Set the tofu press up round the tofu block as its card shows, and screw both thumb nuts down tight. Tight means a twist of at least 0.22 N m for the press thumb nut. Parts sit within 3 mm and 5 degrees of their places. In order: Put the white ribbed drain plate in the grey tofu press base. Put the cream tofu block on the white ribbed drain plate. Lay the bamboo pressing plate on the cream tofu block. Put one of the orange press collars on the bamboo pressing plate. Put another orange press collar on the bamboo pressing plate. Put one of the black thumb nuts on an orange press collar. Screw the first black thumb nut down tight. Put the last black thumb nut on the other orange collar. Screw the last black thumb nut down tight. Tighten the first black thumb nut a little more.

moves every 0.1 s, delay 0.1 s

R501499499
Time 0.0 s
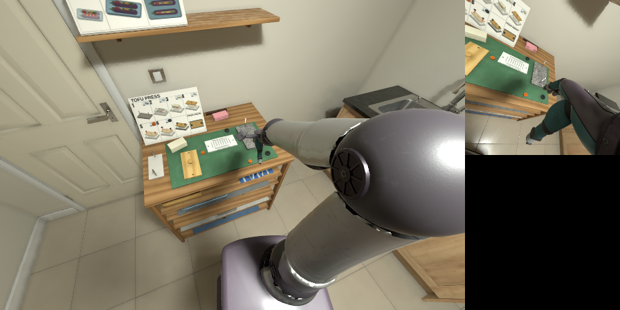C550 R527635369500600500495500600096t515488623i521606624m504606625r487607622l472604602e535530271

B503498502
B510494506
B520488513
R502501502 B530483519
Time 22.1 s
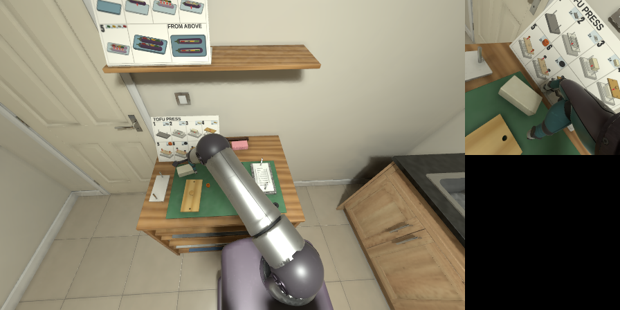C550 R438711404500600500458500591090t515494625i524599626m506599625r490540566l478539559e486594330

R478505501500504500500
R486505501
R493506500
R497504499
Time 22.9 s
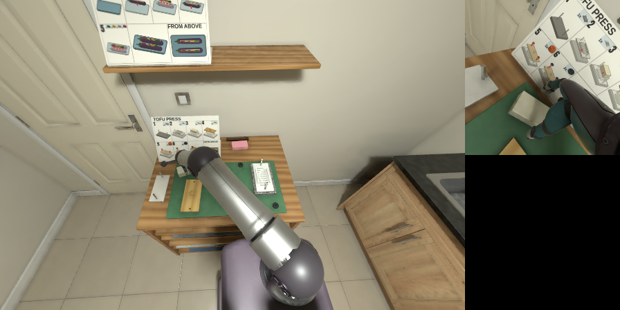C550 R427714405500600500464500593090t515494625i524599626m506599625r490540566l478539559e479603328

hold
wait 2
R503499499
R503498499
hold
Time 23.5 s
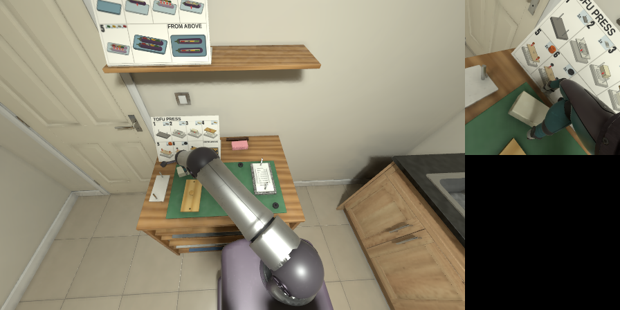C550 R427715405500600500464500593090t515494625i524599626m506599625r490540566l478539559e479603327

hold
hold
R502506499t500504500i500495500m500495500
R503512498
R503517498t500504500i500496500m500495500
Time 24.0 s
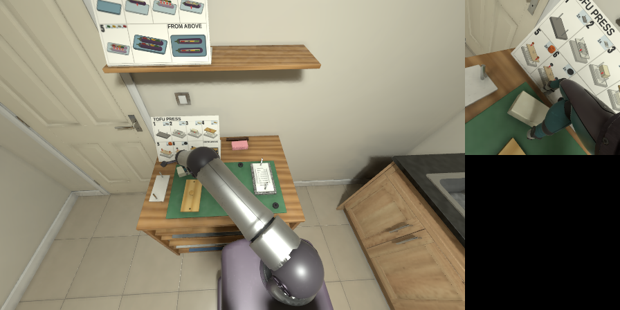C550 R427715405500600500464500593087t515495625i524597626m506598625r490540566l478539559e479603327

R502517498500501500500t500503500i500498500m500497500
R502514499t500506500i500497500m500496500r500500499
R502510499t500502500i500499500m500499500r500501500
Rt500507500i500496500m500496500r500500499l501500499
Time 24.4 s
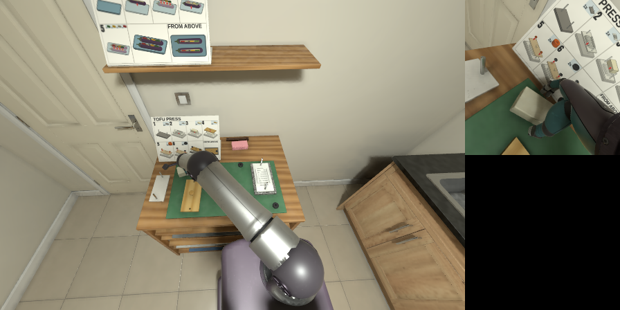C550 R427721405500600500465500593076t515501625i524592626m506592625r490540566l478539559e478608327

R501501499t500498500i500501500m500501500r500500501l501500500
Ri500501500
hold
hold
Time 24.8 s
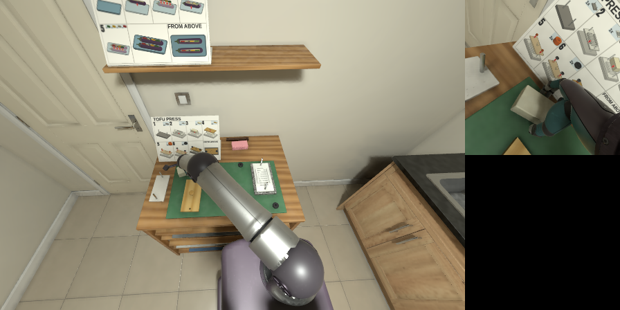C550 R427722405500600500465500594074t515502625i524592626m506592625r490540566l479539559e478610327

Rt500504500i500495500m500494500
Rt500510500i500489500m500488500
Rt500510500i500489500m500488500
Rt500509500i500490500m500495500
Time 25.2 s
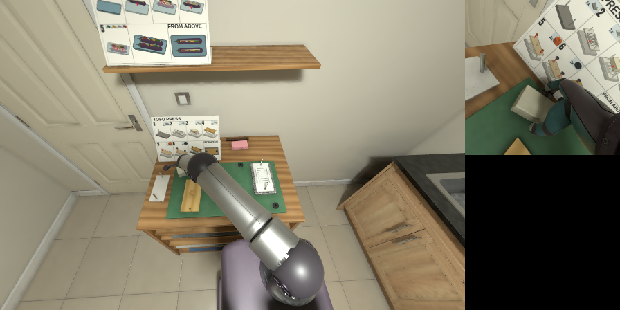C550 R427722405500600500465500594061t515508625i524584626m506584625r490540567l479539559e478610327

Rt500507500i500495500
Rt500499500i500499500m500499500r500500499
Rt500503499i500498499m500497499r500500498l500500499
Rt500508499i499495499m500495499r500500497l500500497
R502497499r500500497
R505490498t500511499i499492499m500493499r500500497l501500497
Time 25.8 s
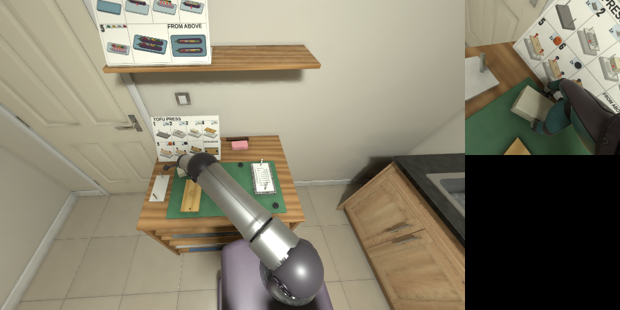C550 R427722405500600500465500594053t515512624i524580625m506580625r490540565l479539558e478610327

R512481498500499500500r500500497
R528475497500497500500r500500497l501501498
R546474495500494500500t501512499r500500497l500500498
R563479493500488500500l500500498
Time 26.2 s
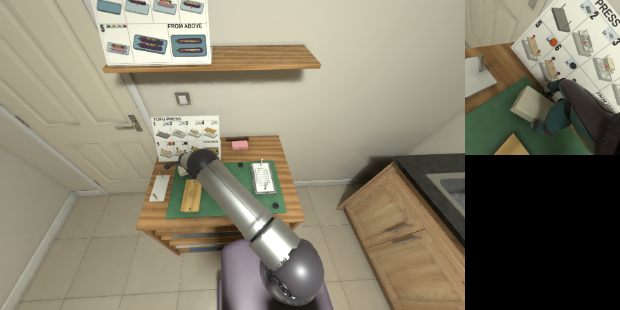C550 R431718405500600500464500593051t515512624i523579625m506579625r490540561l479539555e479603327

R571483491500483500500r500501497l500500498
R575489490499479500500
R573492490499477500500
R565494491499478501500i500494500r500501499l500501499
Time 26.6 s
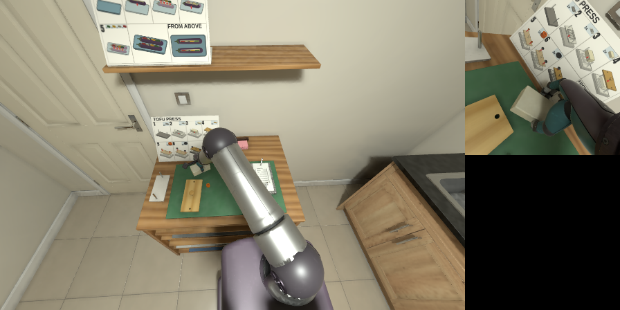C550 R454712402501600500448500585051t515512625i523578625m506579625r490541558l479540552e496588335

R554494492500480501500
R546495493500481501500
R545495494500481500500r499501499l500501499
R550493496500481501500
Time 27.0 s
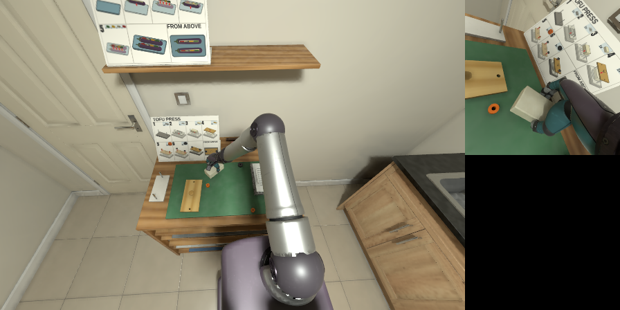C550 R474711399501600499428501570051t515512625i524579626m506579625r490541557l479540551e532587346

R555491497500480501500
R562491495500477501500
R568492493500473501500
R574492492500472502500
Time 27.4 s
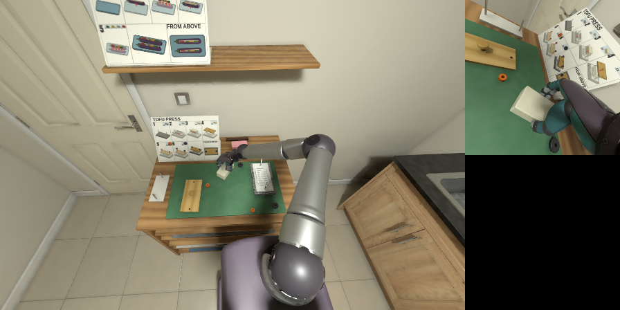C550 R492710397502600500414502550051t515512625i524579626m506579625r490542556l478541551e575608342

R577493491500472502500
R577494491499473501500e537534466
R576496491499475500500e528525470
R569497491499479500500
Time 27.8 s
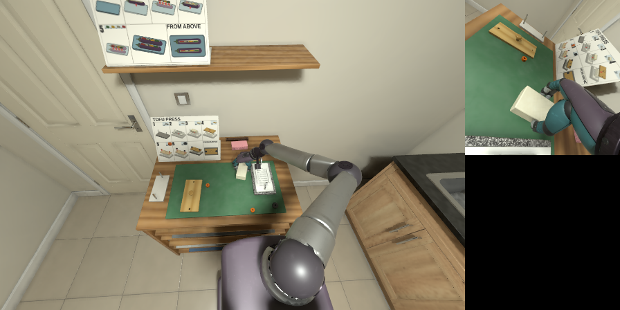C550 R517708395501600501402500519051t515512625i524579626m506579625r490542556l478541551e596624327

R560498492499484500500
R547500493499489500500
R535502495499494500500
R523503496499497500500
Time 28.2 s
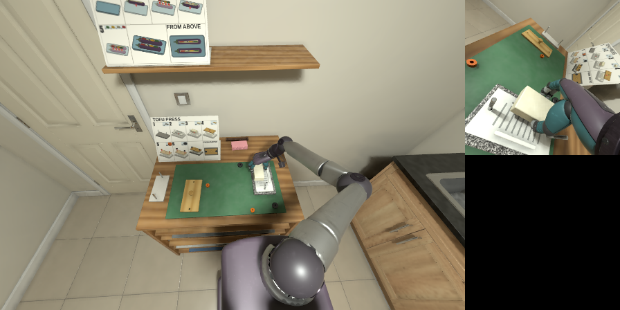C550 R539707393500600501400500498051t515512625i524579626m506579625r490542556l478541551e602629320

R514504497
R507504498
hold
R500501499
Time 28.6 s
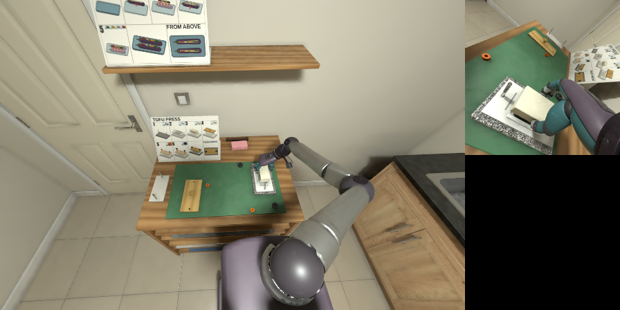C550 R546709392500600500400500495051t515512625i524579626m506579625r490542556l478541551e603630319

hold
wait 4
R499499499
R498499499
hold
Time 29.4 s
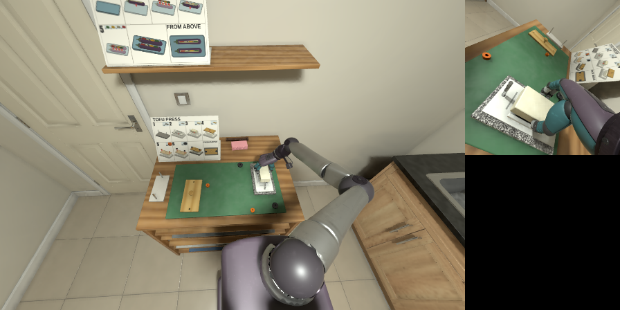C550 R546710392500600500400500495051t515512625i524579626m506579625r490542556l478541551e603630319

hold
hold
R499499499
R499503498
R498508498
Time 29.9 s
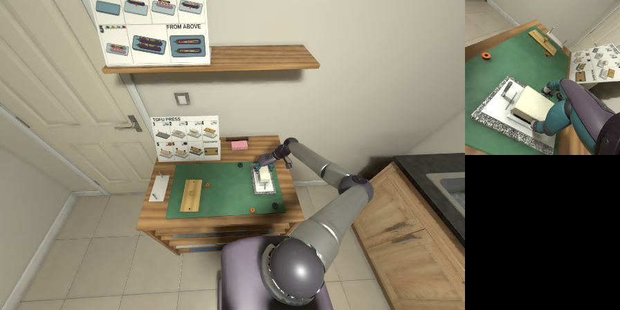C550 R545710392500600500400500495051t515512625i524579626m506579625r490542556l478541551e603630319

R498511498499500499500
R498511499e496509502
R499508499
R499505499
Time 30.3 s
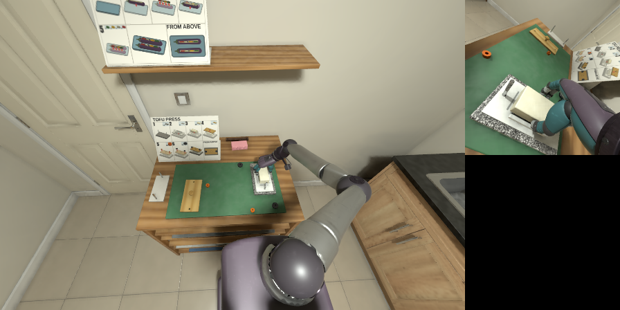C550 R545713392501600499400501495051t515512625i524579626m506579625r490542556l478541551e602632320

hold
R500500499
hold
hold
R500499499
R501499499
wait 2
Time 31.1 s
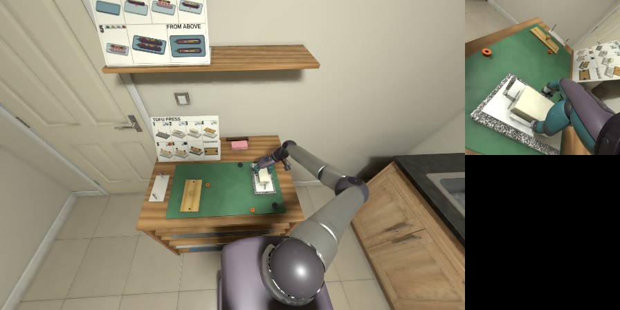C550 R545715392501600499400501495051t515512625i524579626m506579625r490542556l478541551e602633320

hold
R500500499t501509499i499495499m500496499r500501500
Rt500503500i500498500m500498500
Rt500499500i500501500m500501500r500499500
Rt500497500i500503500m500503500r500499500
Rt500495500i500505500m500505500
Rt500494500i500508500m500507500r500500503l500499501
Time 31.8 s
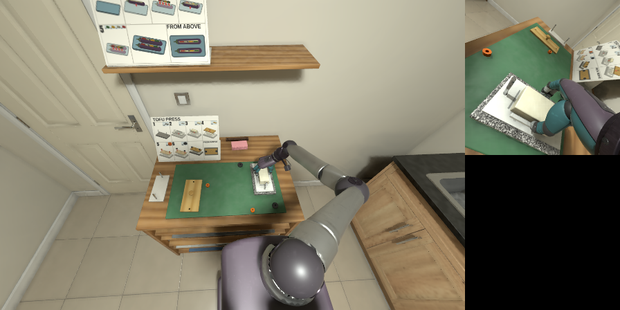C550 R545715392501600499400501495056t515510624i524581625m506581625r490542556l478541551e602633320

Rt500497500i500506500r500499504l501498505
Ri500503500r500499507l500499504
R500497499t500501500l500499503
R500489499r500500504l500501503
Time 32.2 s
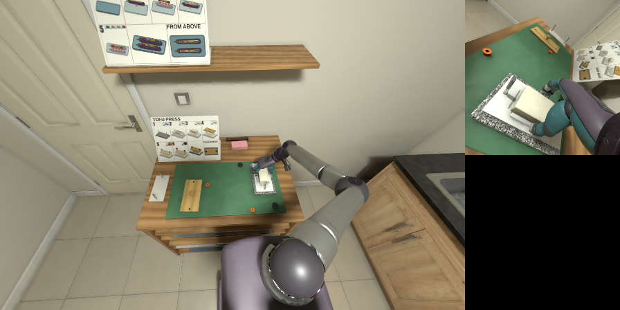C550 R545715392501600499400501495067t515506625i524588626m506587625r490541562l478540555e602633320

R498479498
R486469495r500500502l500500503
R471467491
R452477486500501500500e496485508
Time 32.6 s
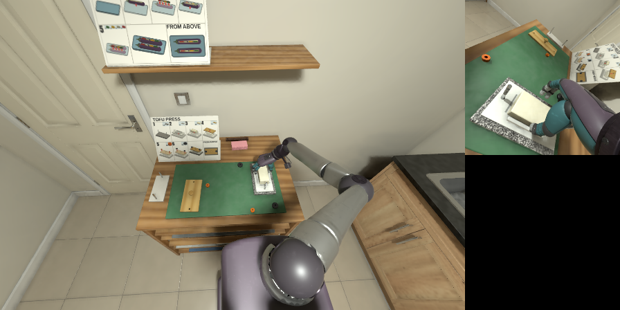C550 R543708391501600499400501495066t515506625i524588626m506587625r490541565l478540558e603630319

R437491482l501500501e490491513
R427501480e484497518
R424504479501501500500e479498522
R424505479l500499500
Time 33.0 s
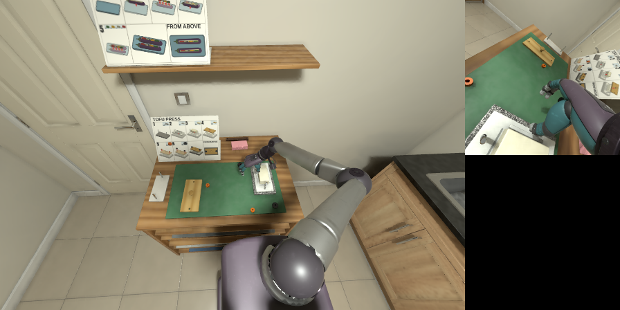C550 R522704385501600499400501496066t515506625i524588626m506587625r490541566l479540559e600625323

R424505478501501501500
R424505478e464496530
R424504478500501501500e459495531
R424505478e454493531
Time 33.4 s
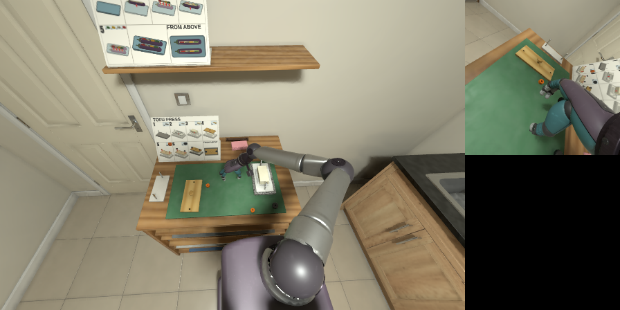C550 R495707378501600499400501497066t515506625i524588626m506587625r490541566l478539559e590623333

R425505478501501501500e449493530
R425505478501501501500e445491528
R426505479501501501500e441494525
R429504480e440495521
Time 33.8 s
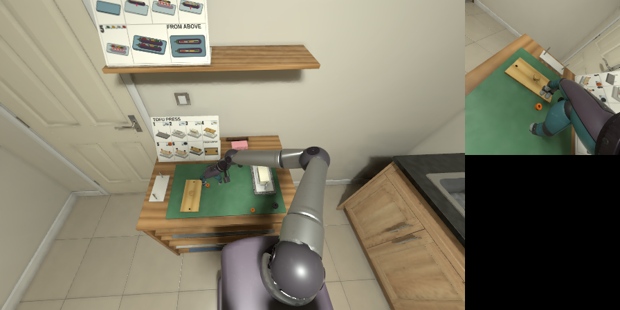C550 R469708371501600499400501498066t515506625i524588626m506587625r490541566l478539559e573620343

R435503482501501501500
R448504484
R461504488
R474505492
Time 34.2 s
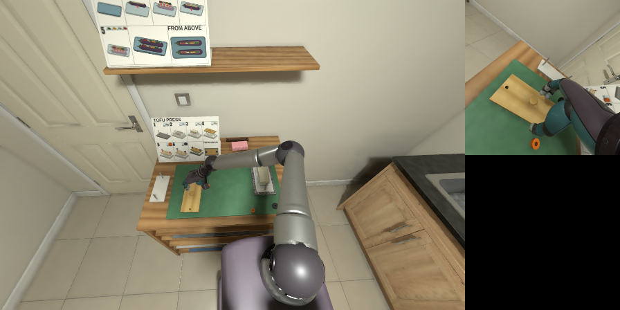C550 R447712365500600500400500499066t515506625i524588626m506587625r490541566l478539559e553620350

R484507494
R492507496
R497505498
R500503499
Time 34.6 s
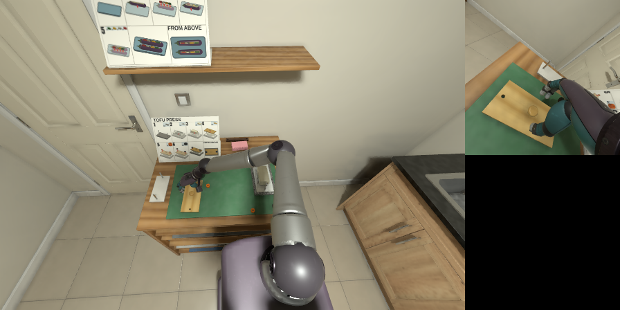C550 R441714363500600500400500499066t515506625i524588626m506587625r490541566l478539559e545620351

hold
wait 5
R502499499
hold
hold
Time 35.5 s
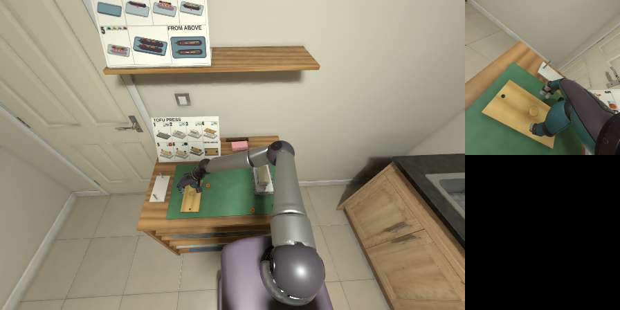C550 R441715363500600500400500499066t515506625i524588626m506587625r490541566l478539559e545621351

hold
R502505499t500505500i500496500m500495500
R503511499
R503517499i500496500m500495500
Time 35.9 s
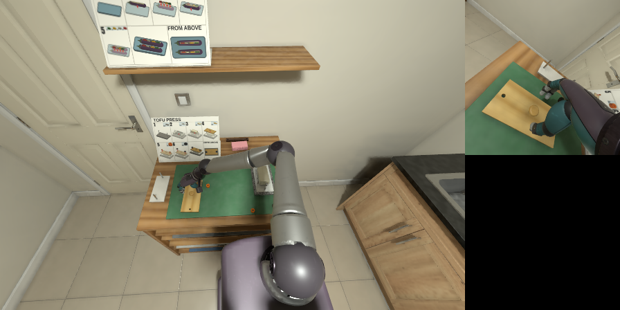C550 R441716364500600500400500499061t515509625i524585626m506585625r490541566l478539559e545621351

R502518499t500504500i500495500m500496500
R502514499t499500500i500499500m500500501
R501510498t500508500i500496500m500496500r500500499
R501504499500501500500t500502500i500498500m500498500r500499500
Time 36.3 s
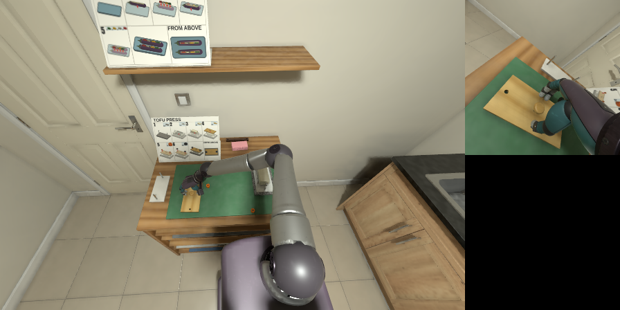C550 R442722363500600500400500499054t515512625i524581626m506581626r490541566l478539559e544625351

Rt500508499i500495499m500495499r500500499l501501499
Rt500498500i500499500m500501500r500500501l501500500
Ri500501500m500501500
Rl500500501
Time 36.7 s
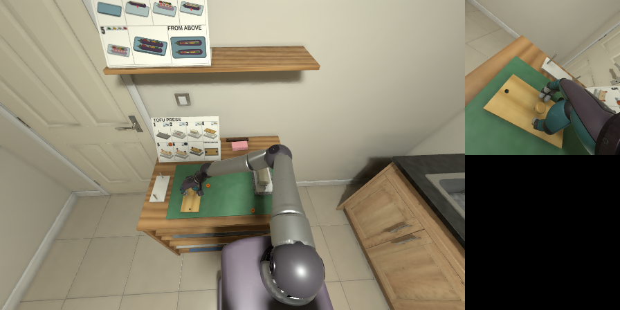C550 R442723363500600500400500500046t515517624i524578625m506578625r490540566l479539559e544625351

Rt500506500i500494500m500494500
Rt500512500i500488500m500488500
Rt500512500i500488500m500488500
Rt500511500i500490500m500490500
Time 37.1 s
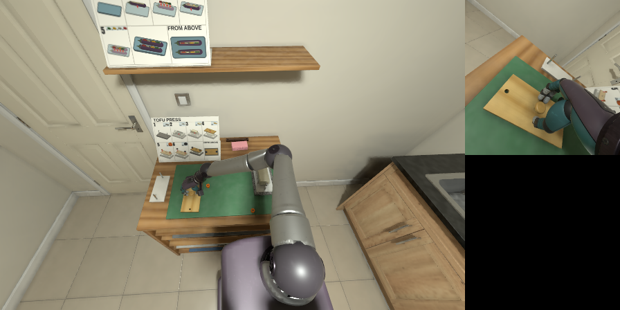C550 R442723363500600500400500500032t515523625i524570625m506570625r490540566l479539560e544625351

Rt501508498i499495499m500496499r500500499l500500499
Rt502519493i499491497m500492496r500500497l500500497
R501498499t502523491i498489496m500490495l501500497
R502490499t502523491i498489496m500489495r500500497
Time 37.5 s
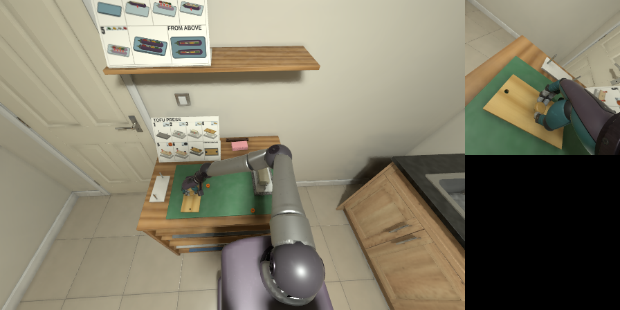C550 R442723363500600500400500500019t516530623i524565625m506565624r490540564l479539558e544625351

R505479500t502525490i498487496m499488495r500500497l501501497
R515467503r500500497e520483499
R528461506t502523491r500500497l500500498
R546464511500499500500t502522492i498488496m500489495r500500497l500500498
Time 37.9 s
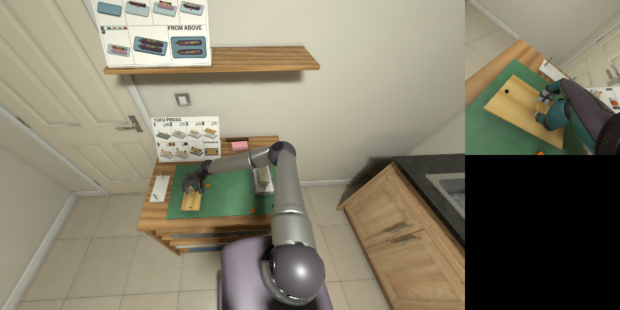C550 R445715364500600500400500500018t516532623i524565625m505565624r490540561l479540555e546621351

R560472515t502520493l500500498
R569480517t501519493i498489496m500490496r500501497l500501498e564501481
R571484518e563505477
R572486517499499500500t501519493m500491496l500501499e559507474
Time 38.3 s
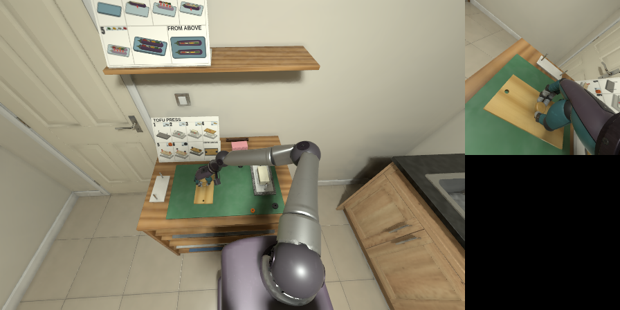C550 R465706370500600500400500499018t515531623i523564625m506565624r490541558l479540552e565617347

R571487517i499490497r500501499l500501499e555507471
R572487518500498500500e548506471
R571487518e545506469
R571487518r499502499e540505469
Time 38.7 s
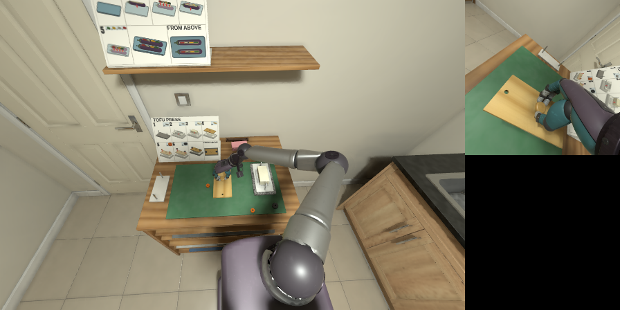C550 R489701376500600500400500498019t515531623i524564625m506565624r490542556l478542551e585619337

R571487518499499500500e534504471
R571486518e529502473
R571487518500498499500e524502476
R570487518e521502477
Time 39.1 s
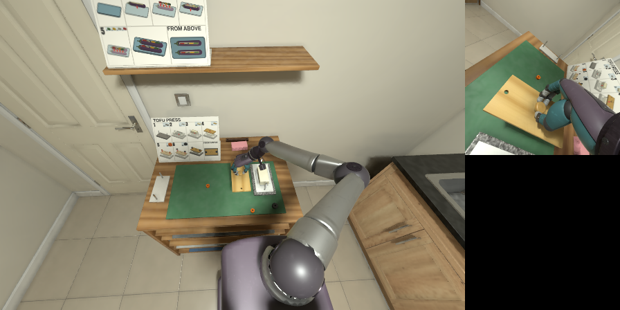C550 R514697383499600500400499497019t515531623i524564625m506565624r490543556l478542551e598620326

R568487517
R559490514
R548493511
R536496509
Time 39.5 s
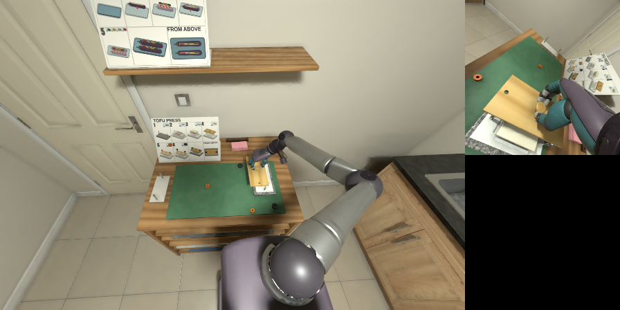C550 R537694389500600500400500496019t515531623i524564625m506565624r490543556l478542551e604621319

R526499507
R516503504
R508504501
R503504500
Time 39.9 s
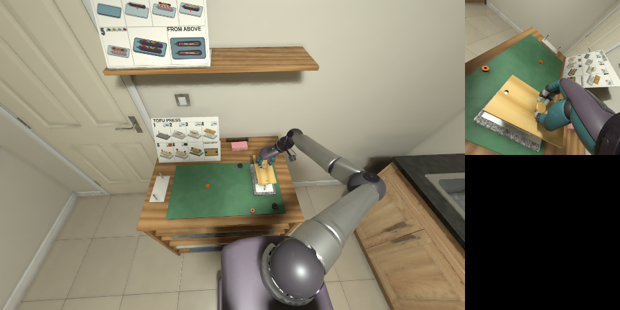C550 R546694391500600500400500496019t515531623i524564625m506565624r490543556l478542551e606621317

R500502499
R499501499
hold
hold
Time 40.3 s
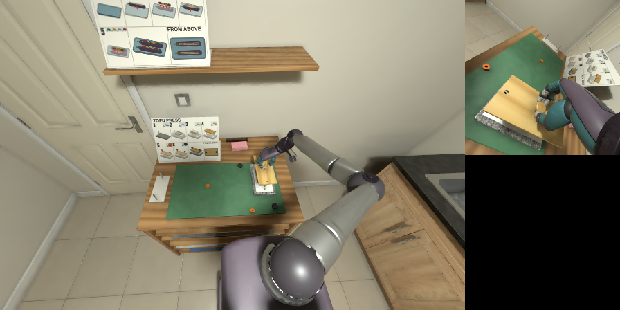C550 R546696391500600500400500495019t515531623i524564625m506565624r490543556l478542551e606622317

hold
R500499499
hold
R499499499
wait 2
R499501498499501501500
R500502498498502501500e500508499
R500504498e500509499
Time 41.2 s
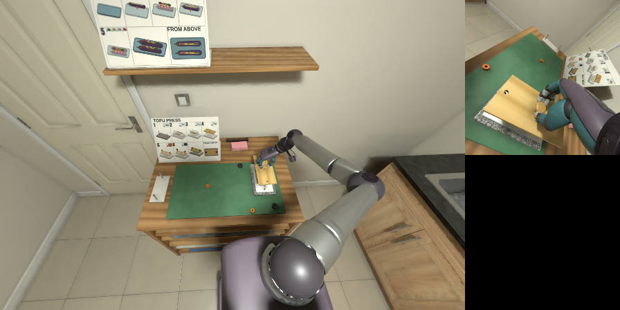C550 R546696391500600500400500496019t515531623i524564625m506565624r490543556l478542551e605622317

R500504499e499506501
R500505499
R499505499
hold
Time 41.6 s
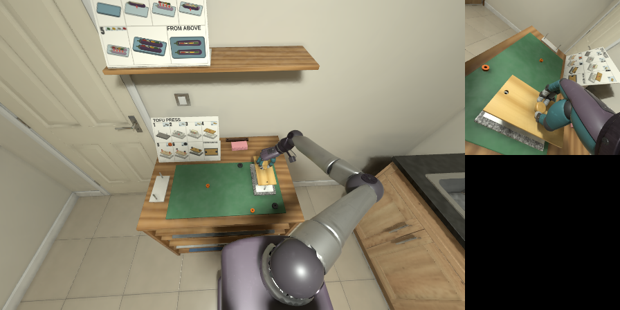C550 R546697391499600498400499497019t515531623i524564625m506565624r490543556l478542551e605624317

R499501499
hold
hold
R500505499
R500511499
